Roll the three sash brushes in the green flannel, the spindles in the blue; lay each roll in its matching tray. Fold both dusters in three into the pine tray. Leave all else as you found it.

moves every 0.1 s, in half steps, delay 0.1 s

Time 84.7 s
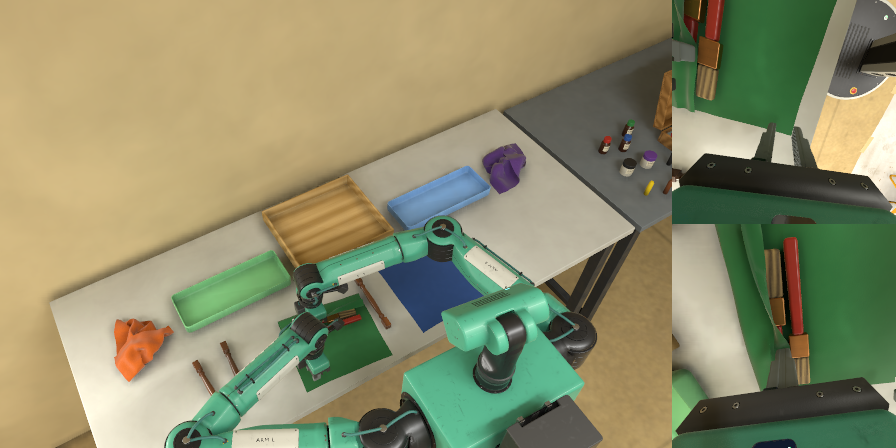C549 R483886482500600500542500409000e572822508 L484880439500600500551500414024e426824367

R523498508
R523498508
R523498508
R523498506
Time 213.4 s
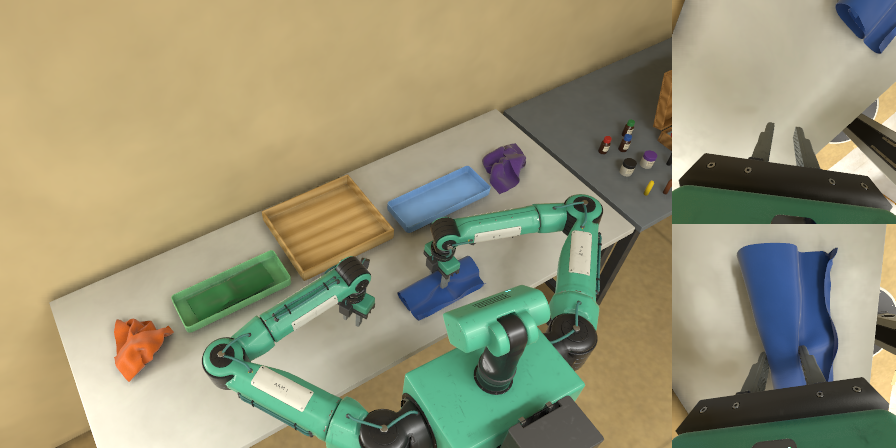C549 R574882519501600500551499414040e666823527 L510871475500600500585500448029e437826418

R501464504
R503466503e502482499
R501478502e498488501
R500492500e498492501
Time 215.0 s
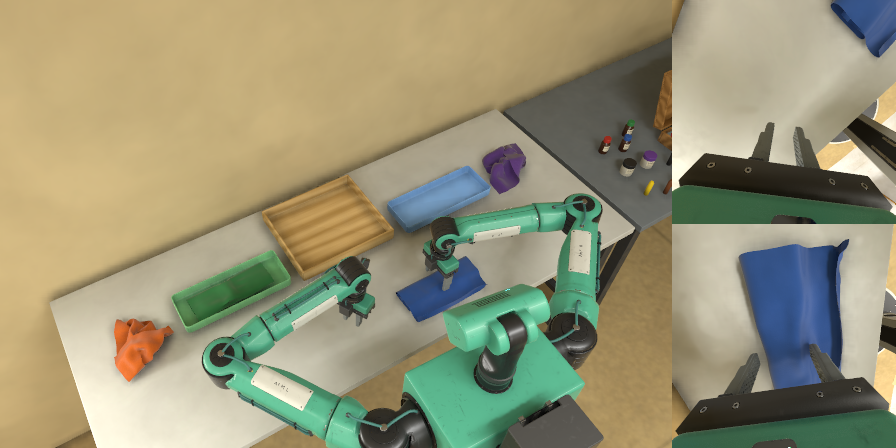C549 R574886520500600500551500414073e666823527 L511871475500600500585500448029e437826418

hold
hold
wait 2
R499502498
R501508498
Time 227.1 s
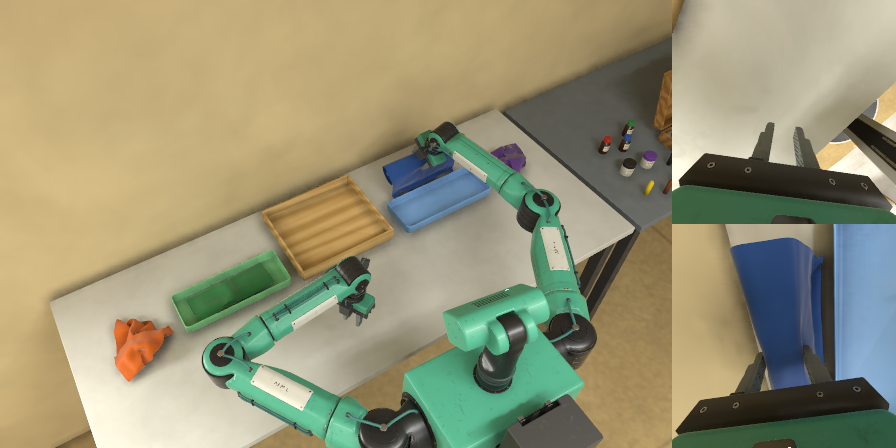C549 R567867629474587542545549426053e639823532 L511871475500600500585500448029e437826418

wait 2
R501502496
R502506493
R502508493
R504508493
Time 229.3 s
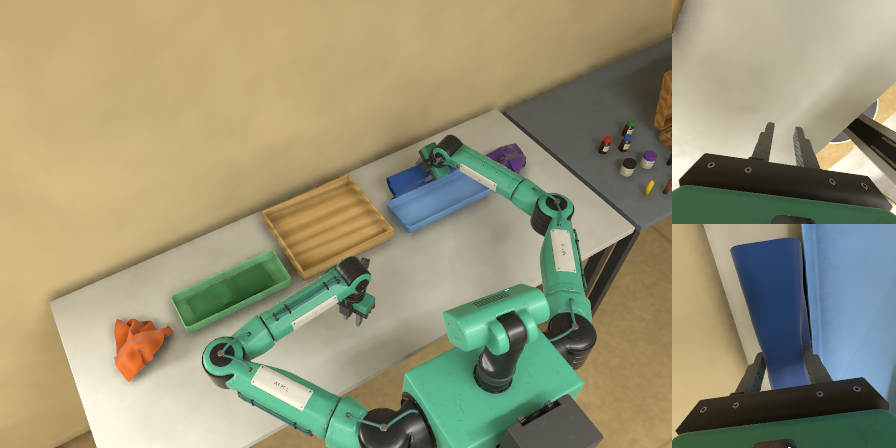C549 R571875622474586543544550426053e649826531 L511871475500600500585500448029e437826418

R507500488
R506500486
R504502486
R505502488
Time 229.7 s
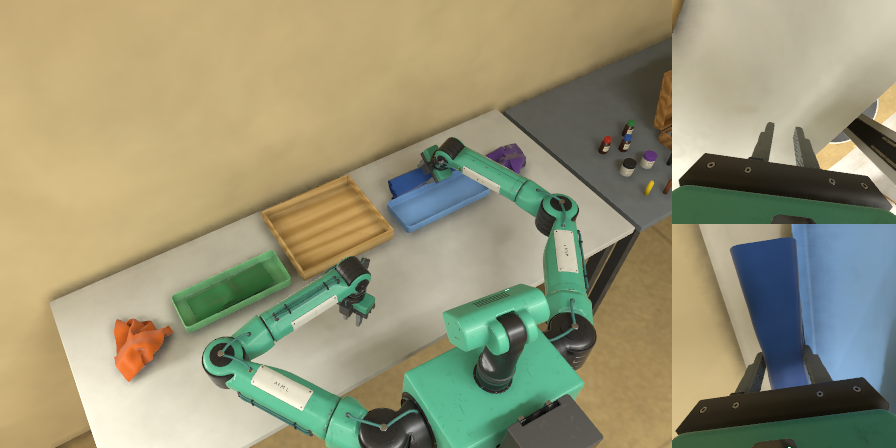C549 R572876620474586543545550426053e652827530 L511871475500600500585500448029e437826418

R507502488
R507502488
R507502488
R505502488
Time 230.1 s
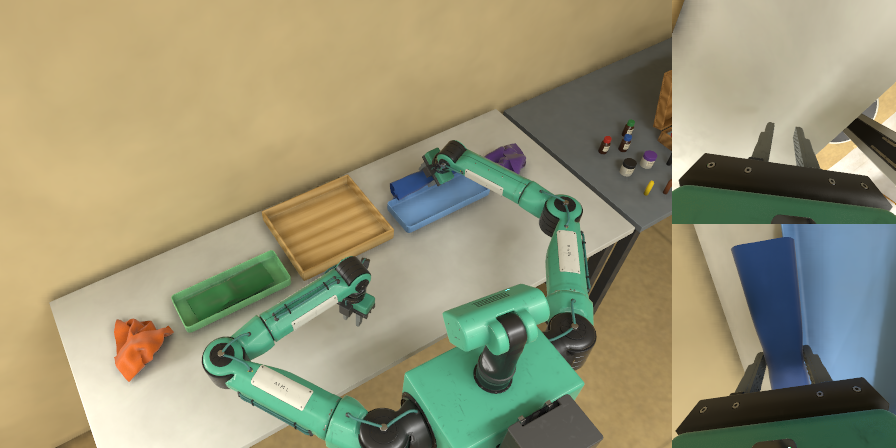C549 R573877618474586543544550426053e655827530 L511871475500600500585500448029e437826418

R505502488
R505502488
R507502488
R505502488
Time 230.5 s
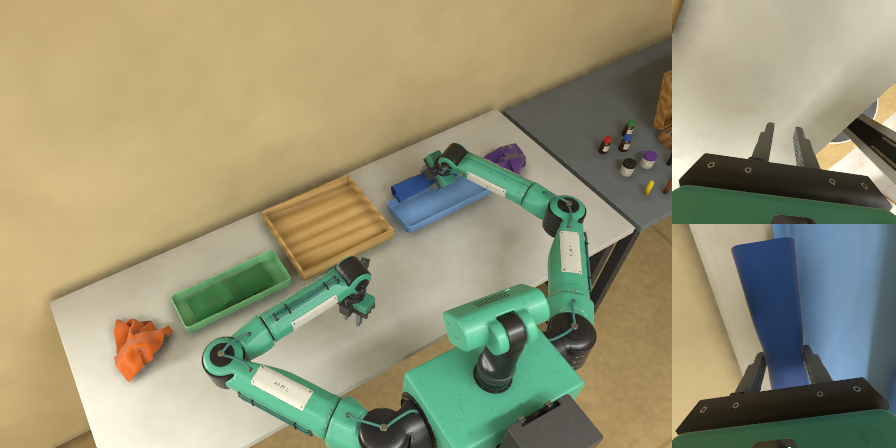C549 R575878616474586543545550426053e658827529 L511871475500600500585500448029e437826418

R505502488
R505502488
R507502488
R507502489
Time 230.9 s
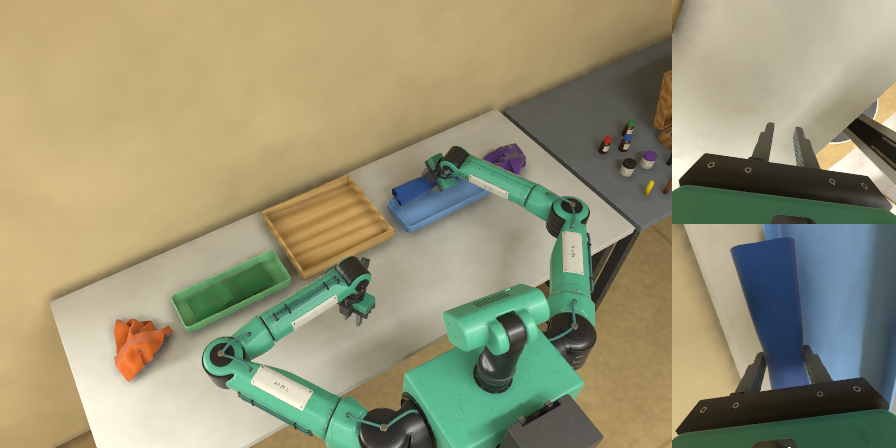C549 R576879614474586543545550426053e660828529 L511871475500600500585500448029e437826418

R505502488
R505502488
R505502488
R505502488
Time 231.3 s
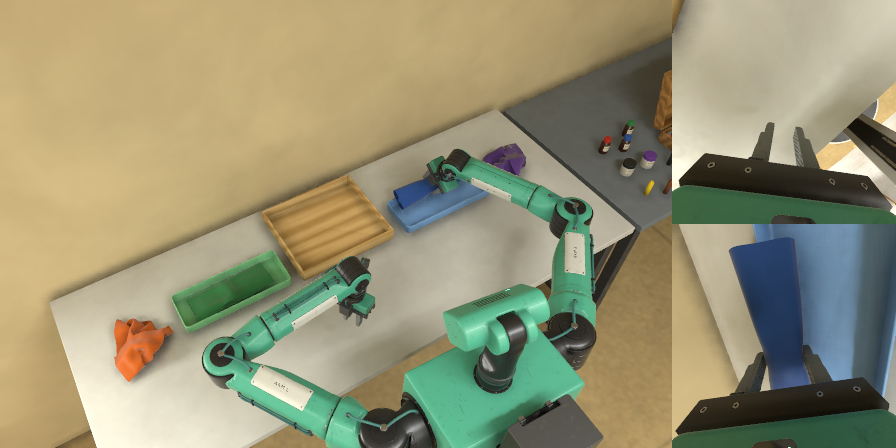C549 R576880612474586543545550426053e662828528 L511871475500600500585500448029e437826418

R505502488
R507502489
R507502488e504498499
R505502488e502498499
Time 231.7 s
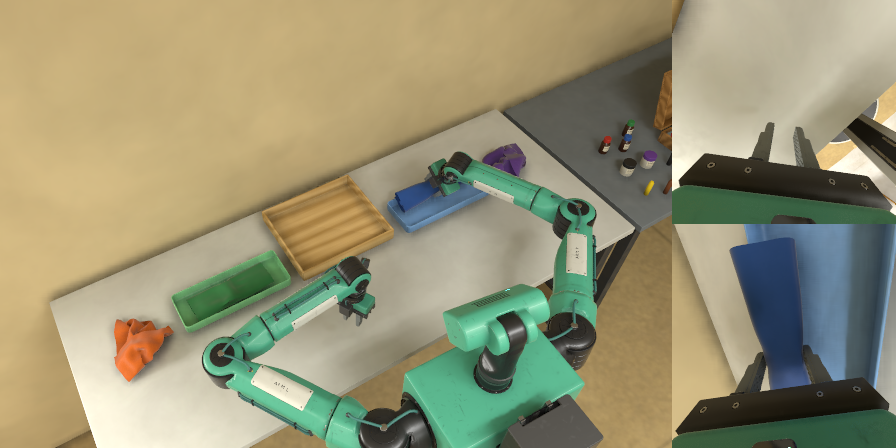C549 R578881610474586543544550426053e664828528 L511871475500600500585500448029e437826418

R505500488e502500499
R507502488e504504499
R507500488e506498498
R507500488e504498499
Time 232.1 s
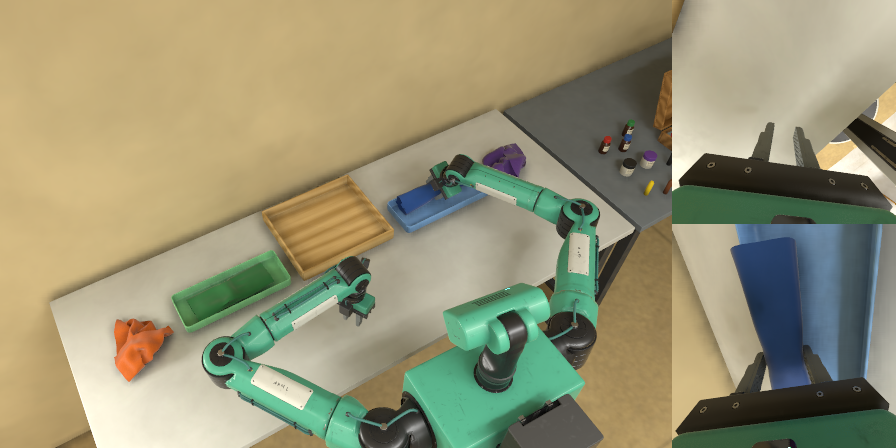C549 R579882608474586543545550426053e666828527 L511871475500600500585500448029e437826418

R505498488e502504499
R504500486e502506499
R507502488e504504499
R507500488
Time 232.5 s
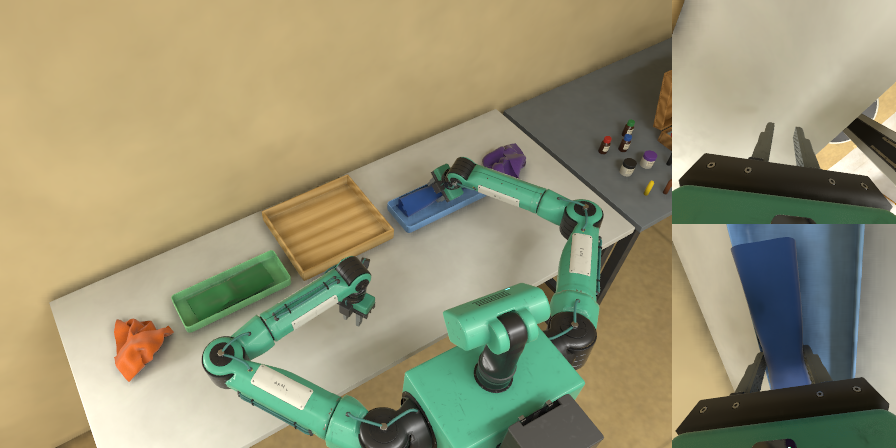C549 R580883606474586543545550426053e669828526 L511871475500600500585500448029e437826418

R505500490
R502498493
hold
hold
hold
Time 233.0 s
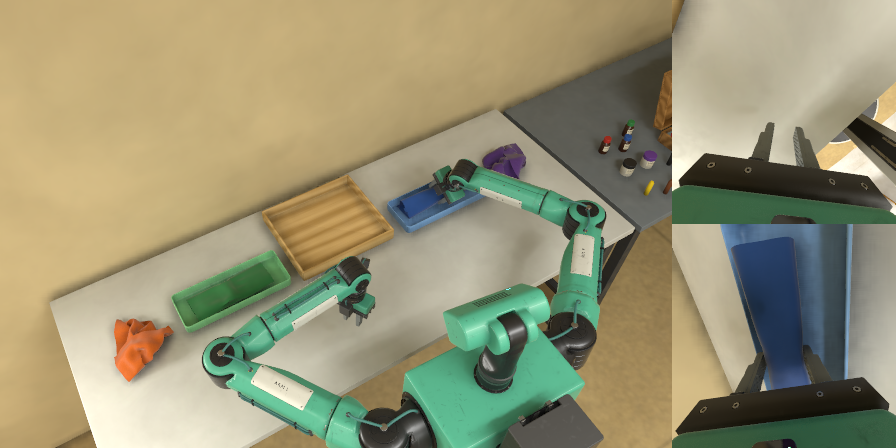C549 R581883605474586543545550426053e670828526 L511871475500600500585500448029e437826418

hold
R501496496498500499500
R504498493495500497500
R505498490494500495500
R507500488492498494500
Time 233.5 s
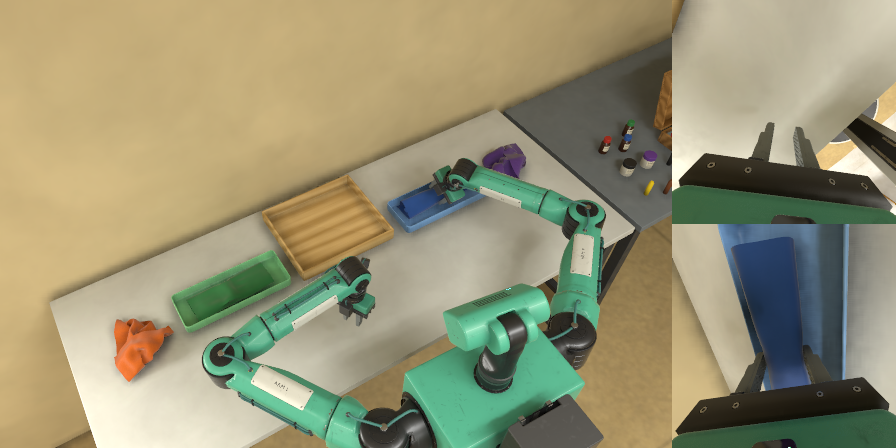C549 R581883605475588541545548425053e669828526 L511871475500600500585500448029e437826418

R506500486489498493500
R505500488487500491500
R504500493487500491500
R503502495484500490500
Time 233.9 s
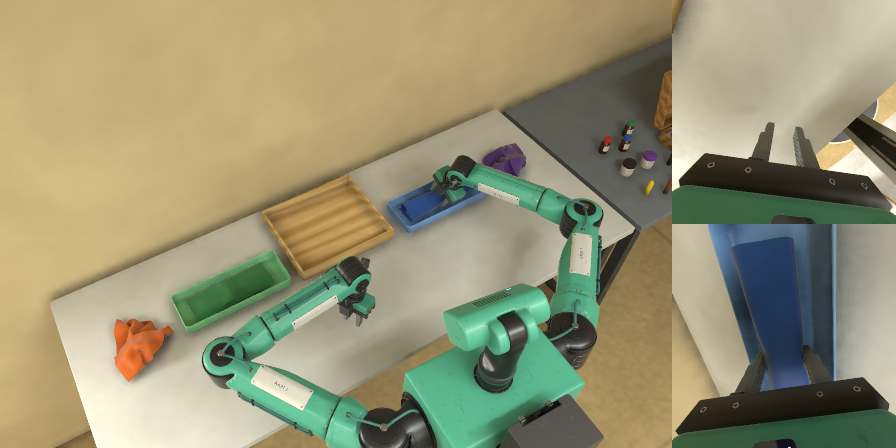C549 R583884603481593531549537421053e667827527 L511871475500600500585500448029e437826418

R503502495484500490500
R501500496484502490500
R501500496484502490500
R501500496484500490500
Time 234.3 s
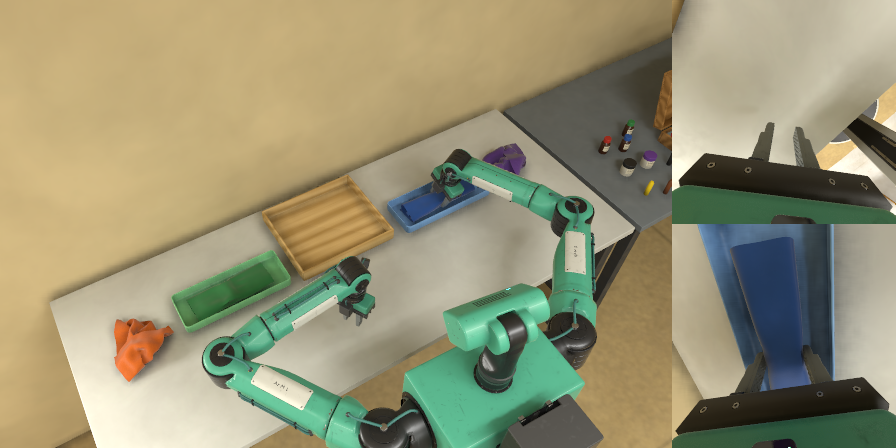C549 R583885602487597521550525417053e660827529 L511871475500600500585500448029e437826418

R501500496484500490500
R503500497486500488500
R501500496484500490500
R501498498484500490500
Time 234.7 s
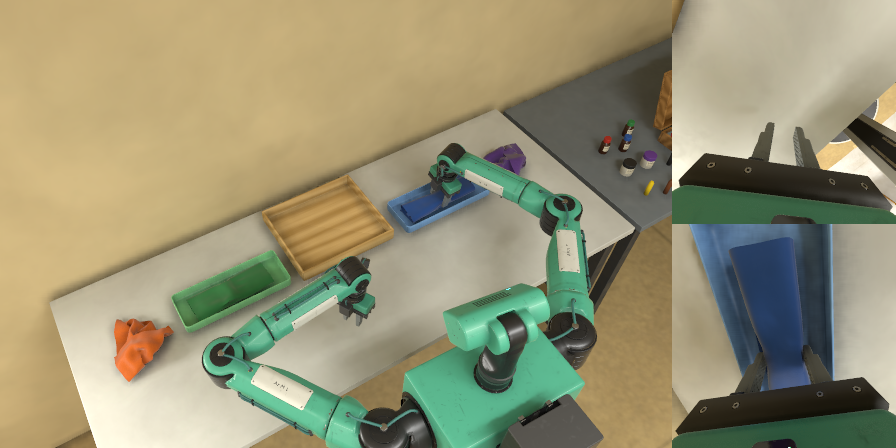C549 R583886602495600508552510415053e652826530 L511871475500600500585500448029e437826418

R501498496484500490500
R501498496489500491500
R501498496492500494500
R501496498495500497500
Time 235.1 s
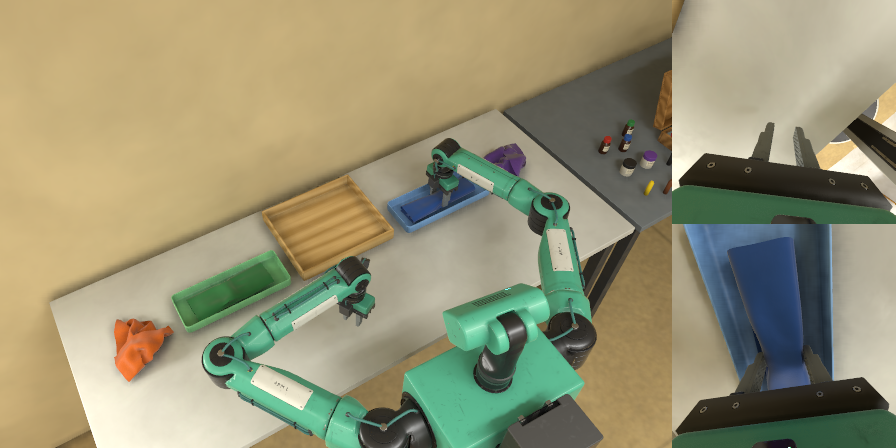C549 R583886601500600500552500415053e645826531 L511871475500600500585500448029e437826418

hold
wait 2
R501500498
R501502498
R501504498
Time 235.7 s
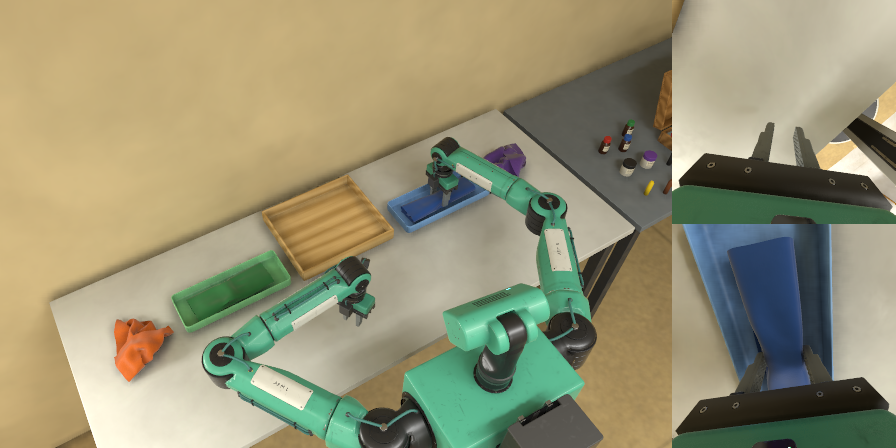C549 R583887602500600500552500415053e645826531 L511871475500600500585500448029e437826418

hold
R499502496
R499504496
hold
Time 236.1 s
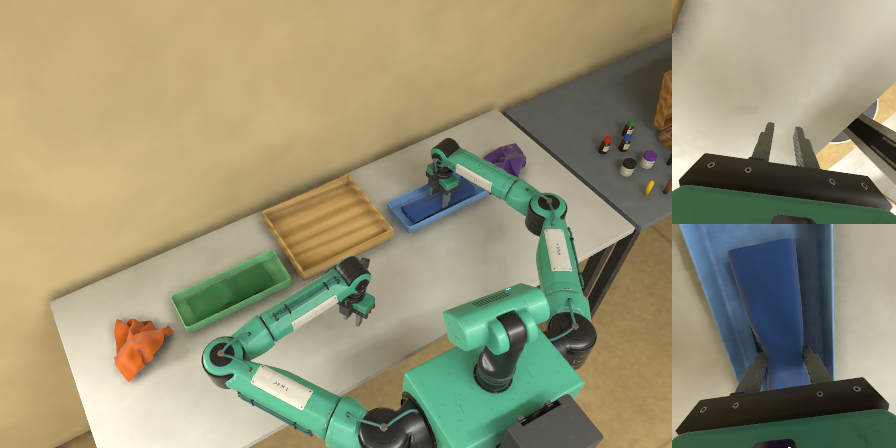C549 R583888602500600500552500415053e644827531 L511871475500600500585500448029e437826418

R501496498
hold
hold
hold
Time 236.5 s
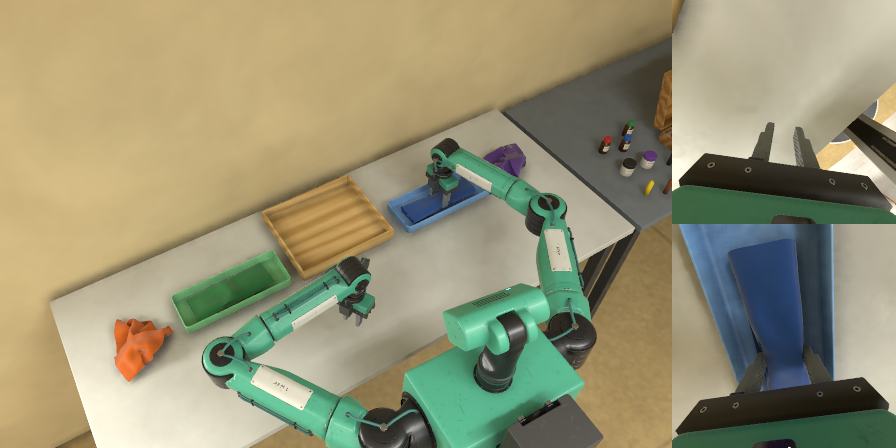C549 R583888602500600500552500415053e645827531 L511871475500600500585500448029e437826418

hold
hold
R499498498500500500519
hold
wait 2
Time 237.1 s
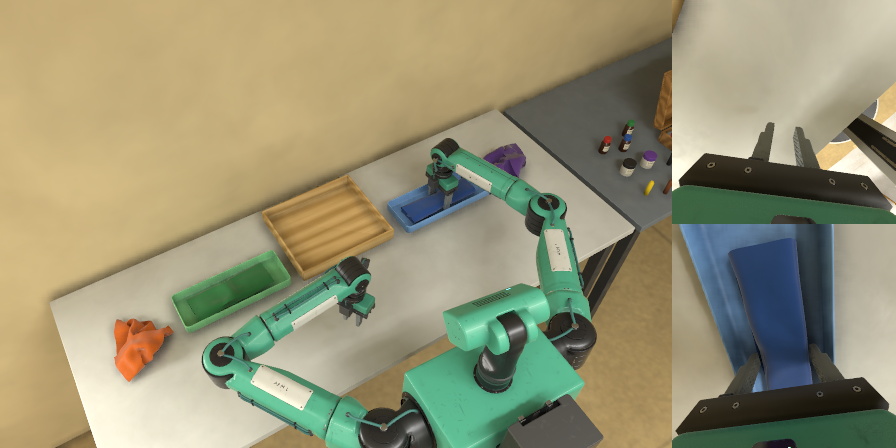C549 R583888602500600499552500415072e644827531 L511871475500600500585500448029e437826418

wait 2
R501486496
R501470496
R501452498
R503442497
R516440497500496500500
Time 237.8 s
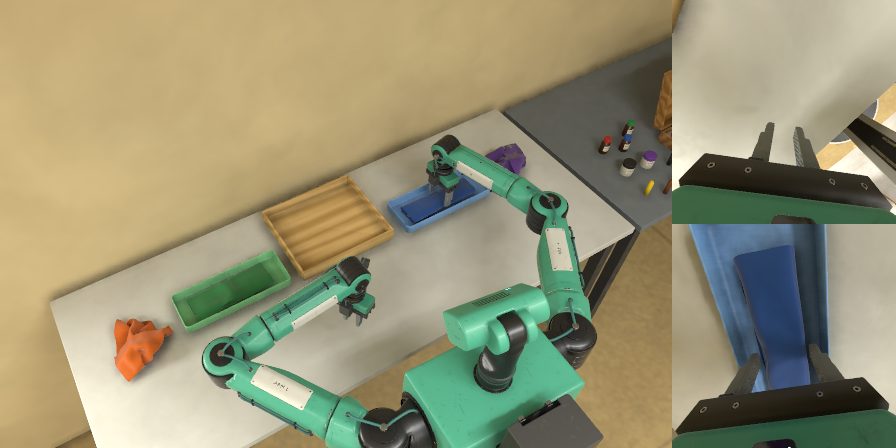C549 R583881602500600500552500415072e645823531 L511871475500600500585500448029e437826418

R529446498500490500497
R544458499500484500500
R554468498500480500496
R558474497500480500500
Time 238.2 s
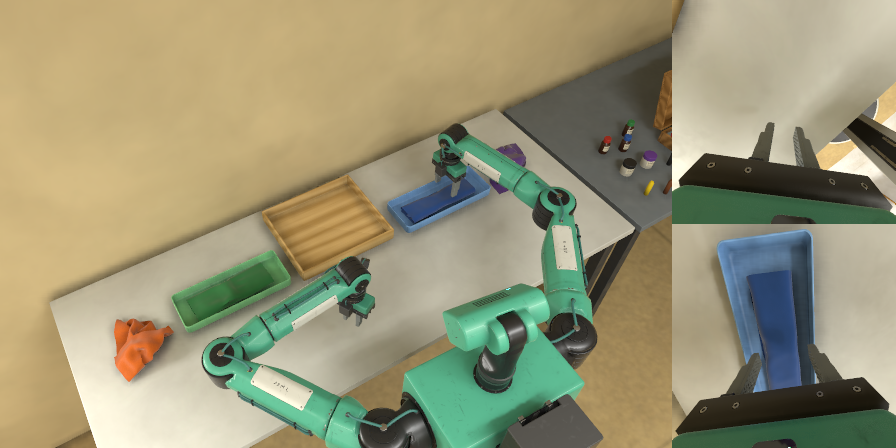C549 R592870602500600500561500421067e652819530 L511871475500600500585500448029e437826418

R558474499499480498500
R558474499499480498500
R558474497500480500496
R558474497500480500500
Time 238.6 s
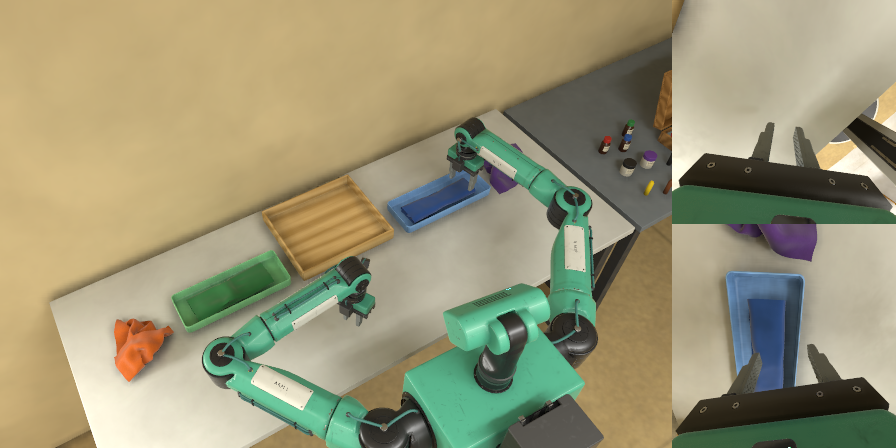C549 R604865602500600500572500431063e661817528 L511871475500600500585500448029e437826418

R558474497500480500500
R556474498500478500500
R554474498500480500497
R546478499500484500500
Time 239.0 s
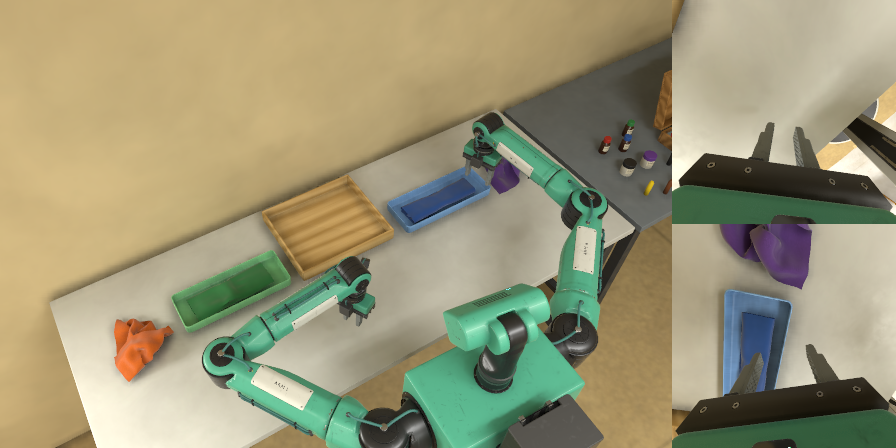C549 R615861602500600500581500442060e669816526 L511871475500600500585500448029e437826418

R533484498500488500500
R516490497
hold
hold
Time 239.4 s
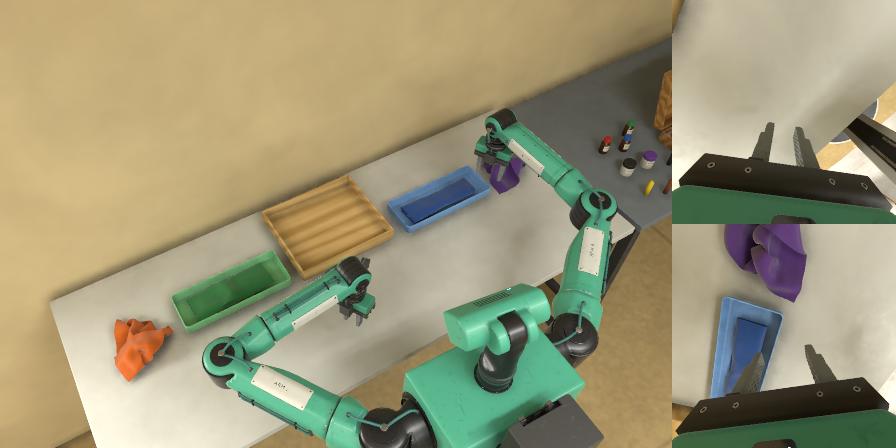C549 R621858602500600500585500447060e672815525 L511871475500600500585500448029e437826418

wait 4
R499496496
hold
hold
hold
R502500499500508500497
R505502503500516500494
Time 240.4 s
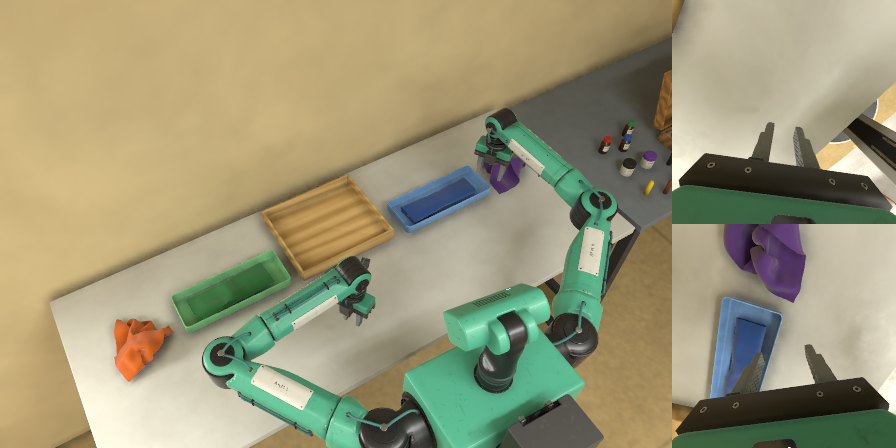C549 R621858602500600500584500446057e672815525 L511871475500600500585500448029e437826418

R510506505500526500500
R512508507500532500496
R514510506502536499500
R515510508502536499496
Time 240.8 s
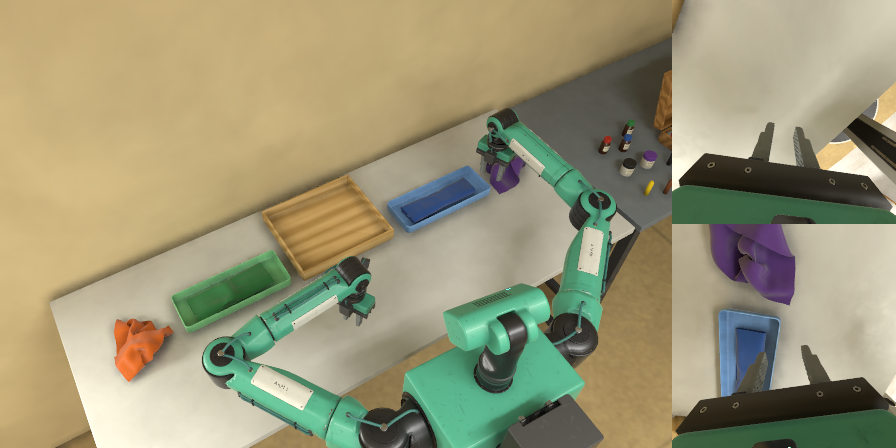C549 R623860604500600500572500431050e672816525 L511871475500600500585500448029e437826418

R515508508500536500500
R515508508500536500496
R515508508500536500500
R515508508502536499496
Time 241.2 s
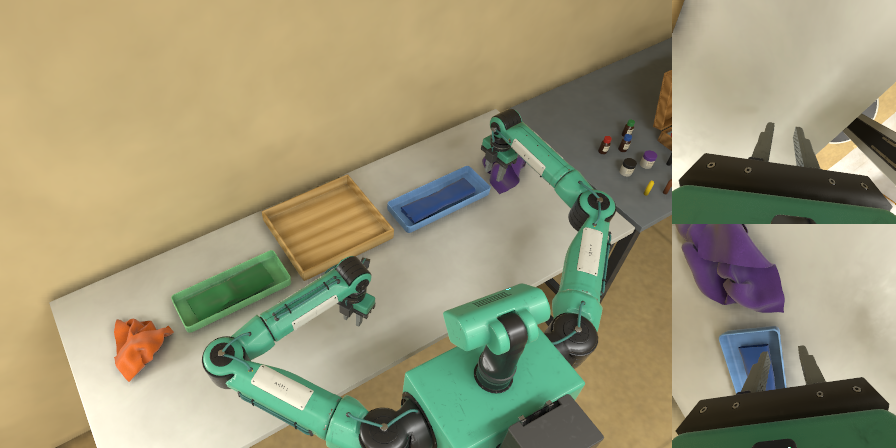C549 R626863606500600500551500414042e672817525 L511871475500600500585500448029e437826418

R512508507502536499500
R515510508500536500496
R515510508500536500500
R515508508502536499496
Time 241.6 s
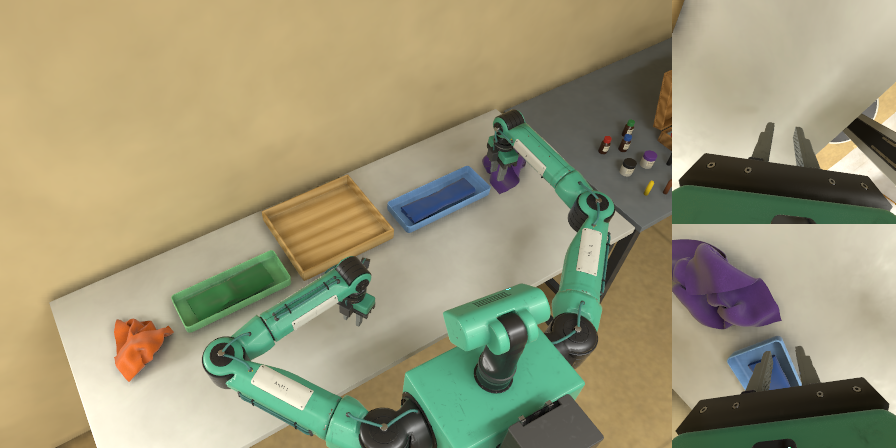C549 R630866609500600500523500403034e671818525 L511871475500600500585500448029e437826418

R515508508502536499500
R515508508500536500496e488498502
R512508507500536500500
R512506507502536499496
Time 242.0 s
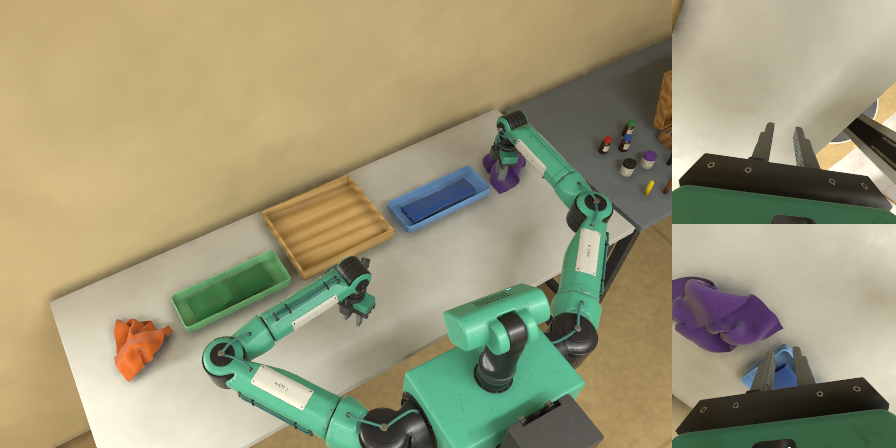C549 R633868611500600500497500400026e670818526 L511871475500600500585500448029e437826418

R512510507502536499500
R512512507500534500500
R510524505500528500500
R510536505500520500500
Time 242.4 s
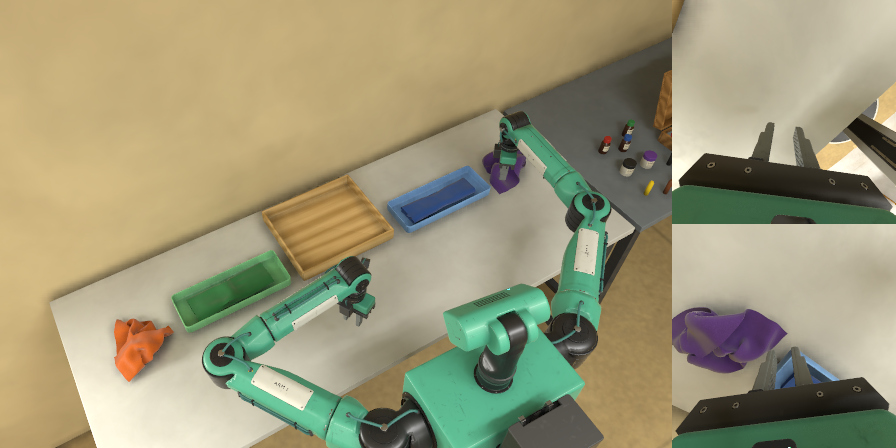C549 R636871613500600499474499403022e669820526 L511871475500600500585500448029e437826418

R507540504502510499500
R504536501502504499497
R501518498
R499504496
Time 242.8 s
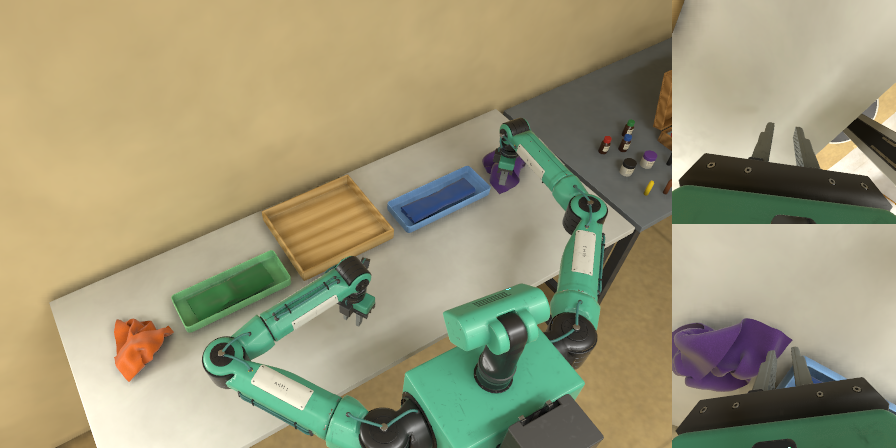C549 R637879614500600500467500405019e669823526 L511871475500600500585500448029e437826418

hold
hold
hold
hold
R502514499500500500503
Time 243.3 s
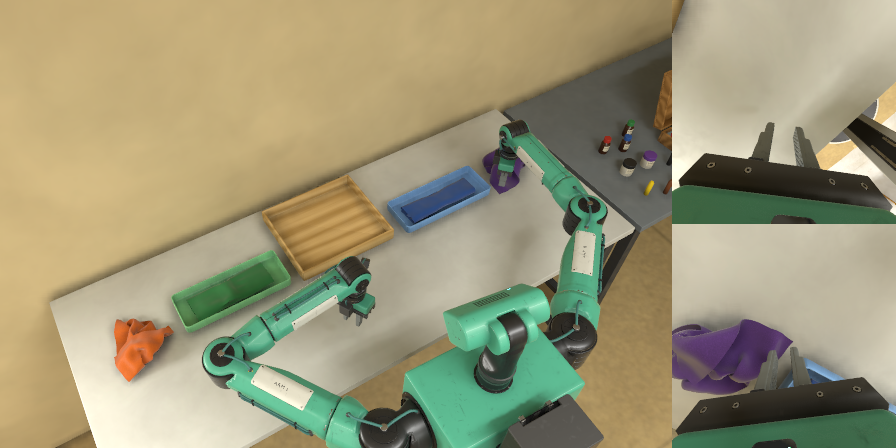C549 R637880614500600500468500405019e669823526 L511871475500600500585500448029e437826418

R503530503500502500504
R503540503
R502536501
R502520499
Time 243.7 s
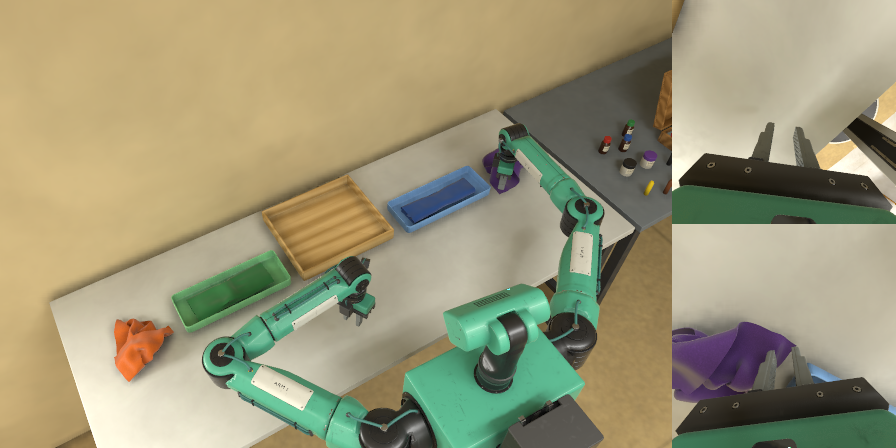C549 R638887615500600500467500406023e667827527 L511871475500600500585500448029e437826418

hold
R499498496
hold
hold
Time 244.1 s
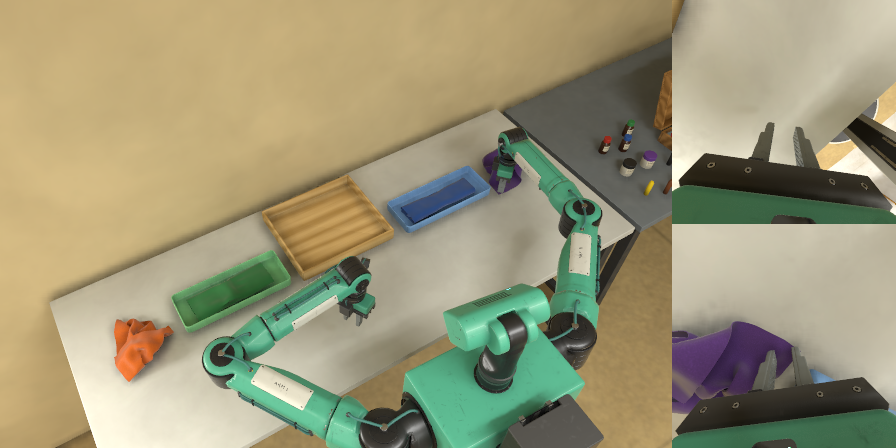C549 R638888616500600500467500406023e667827527 L511871475500600500585500448029e437826418

hold
R499500496
R499504496
R499506496
R499506498
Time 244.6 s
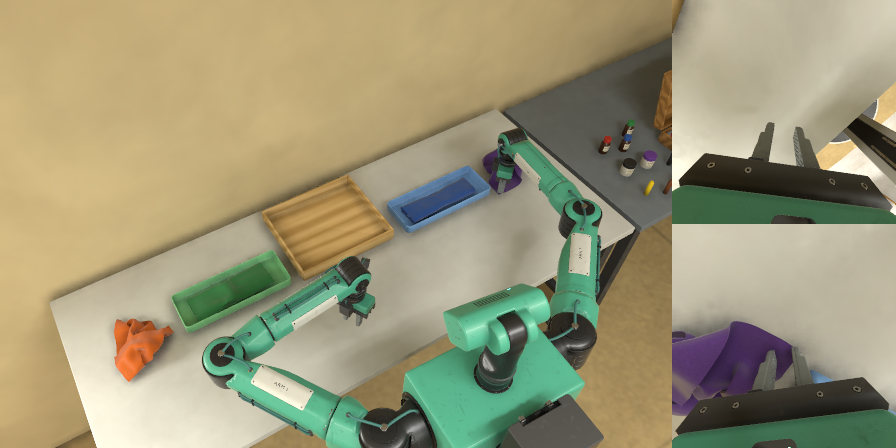C549 R638890615500600500467500406023e667828527 L511871475500600500585500448029e437826418

R499506498
R499496496
hold
hold
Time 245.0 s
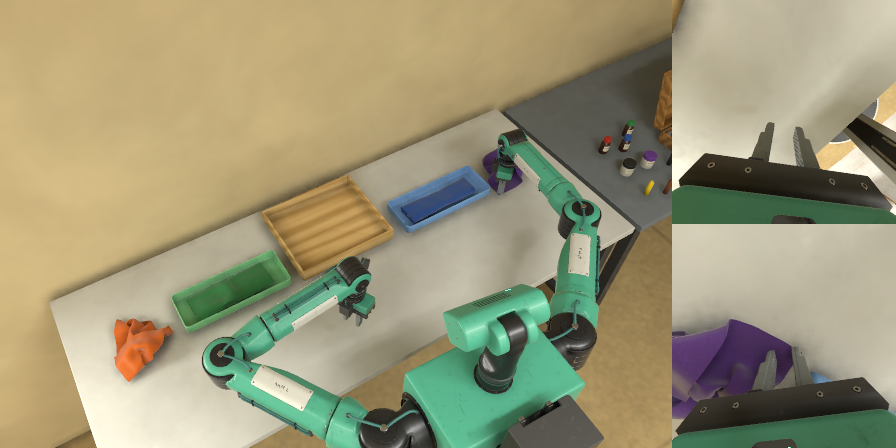C549 R638890615500600500467500406023e667828527 L511871475500600500585500448029e437826418

hold
hold
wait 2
R501500498
R501502498
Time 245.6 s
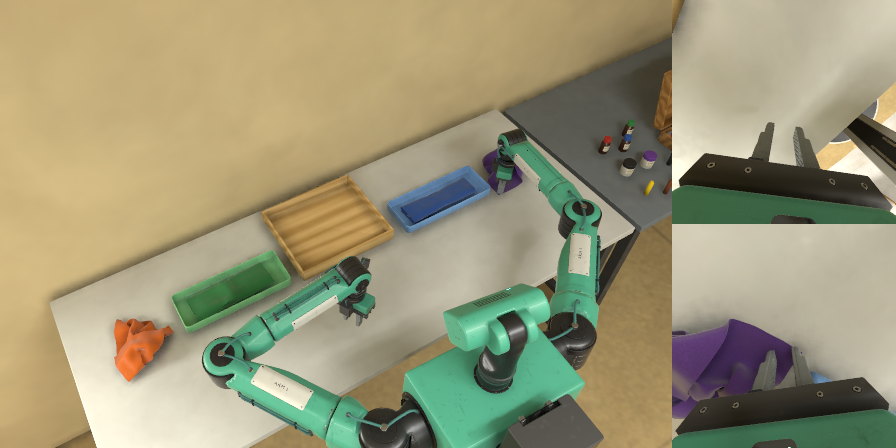C549 R638890616500600500467500406023e667828527 L511871475500600500585500448029e437826418

R499504496
R499506496500500500495
R500504500
R501504502500500500490
R501504504
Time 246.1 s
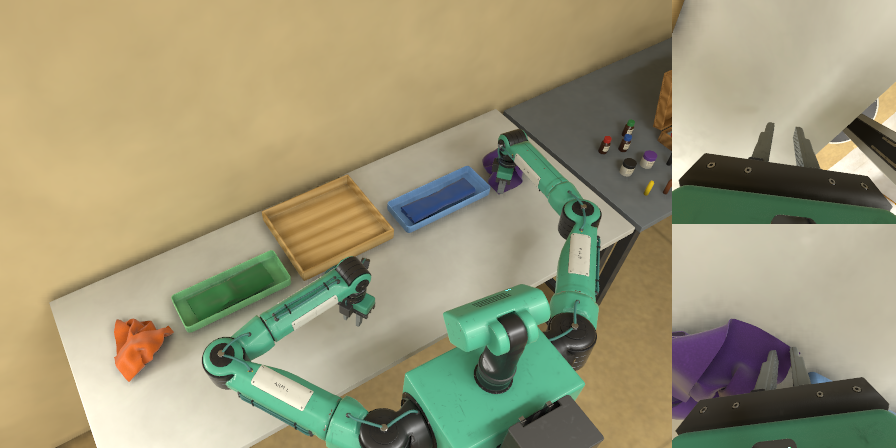C549 R638890616500600500467500406013e666828527 L511871475500600500585500448029e437826418

R503504503500500500496
R503504503
R503504503499500498497
R503504503
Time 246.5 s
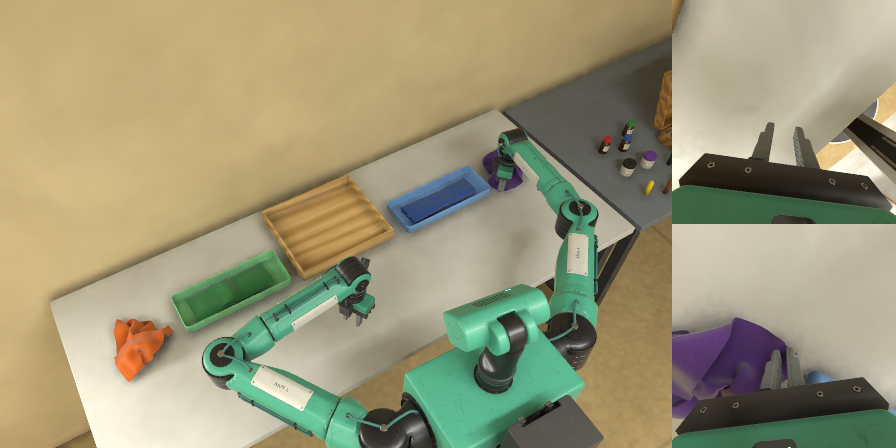C549 R638890617500600500467500406003e664828528 L511871475500600500585500448029e437826418

R503504503500500500495
hold
R502506501
R502504499
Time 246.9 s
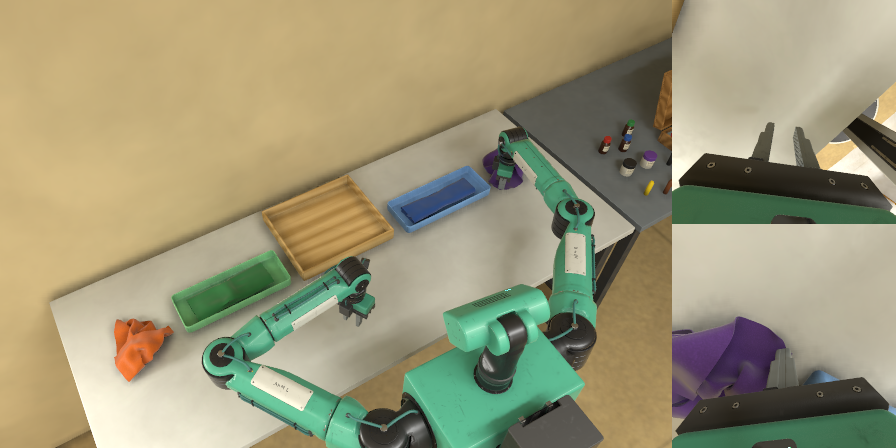C549 R639890618499600499467499406000e662829528 L511871474500600500585500448029e437826418

hold
hold
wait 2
R501492498
R501486498
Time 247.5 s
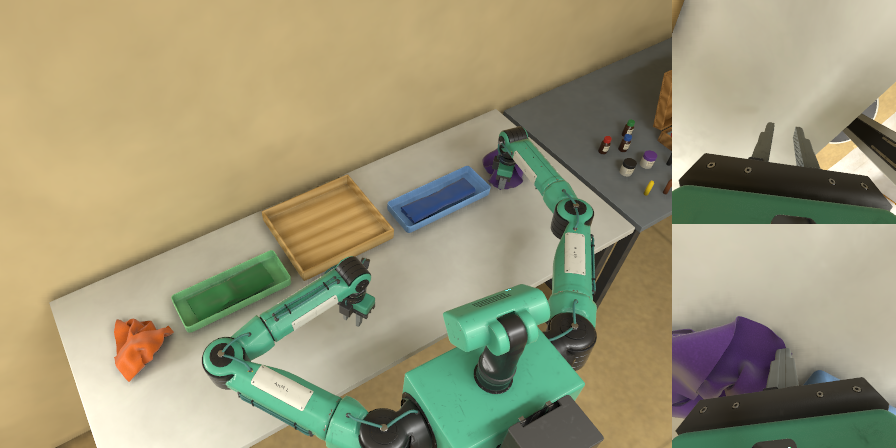C549 R639890618500600499467499406000e662828528 L511871475500600500585500448029e437826418

R502472499
R502458499502500499500
R503452503
R506454506
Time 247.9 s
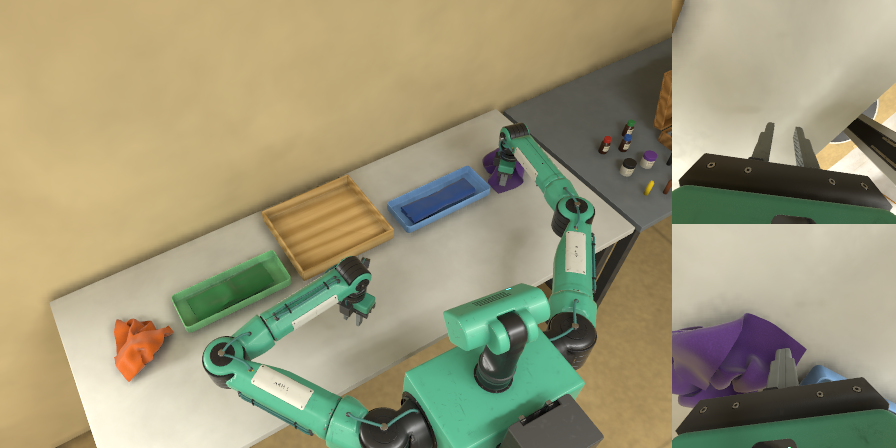C549 R639883619500600500467500406000e662825528 L511871475500600500585500448029e437826418

R505456511
R505458509
R504464505
R503474503
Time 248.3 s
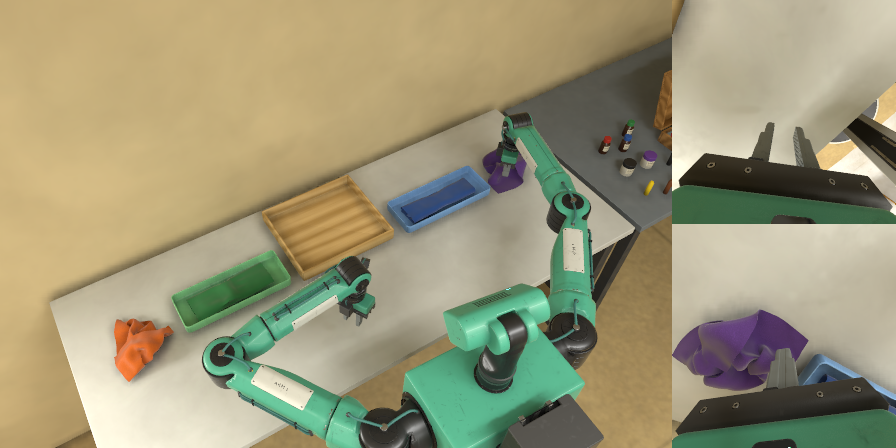C549 R641875622500600500467500406000e657822530 L511871475500600500585500448029e437826418

R502486499
hold
hold
hold
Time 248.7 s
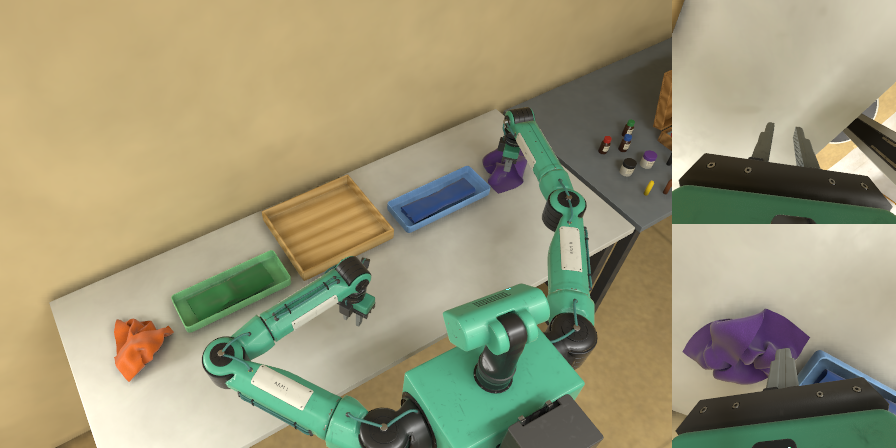C549 R641874622500600500467500406000e655821530 L511871475500600500585500448029e437826418

hold
R498496494
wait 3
R500504492500508500510
R498510488500516500521
R497518484500524500500
